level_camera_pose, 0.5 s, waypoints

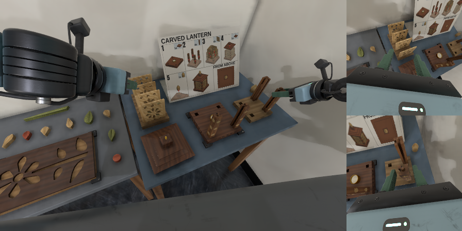R 444 412 441, -27 70 66, 93 0 38, 44. L -139 254 307, 13 70 70, 98 1 -19, 55. Base. Head -7 52. Camera 550, 0 79 62, 100 0 0
R611603360473570566593500538044 L465564327513570570598501481055 B500500500 E500500

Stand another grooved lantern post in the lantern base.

R609607364473570565593501538043
